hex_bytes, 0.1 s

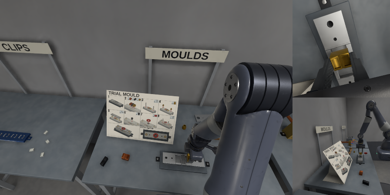R 227 713 304, 1 100 -1, -10 0 -99, 33. Base. Camera 796, 0 69 72, 100 0 0

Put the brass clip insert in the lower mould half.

800800800800800800FFF800800800
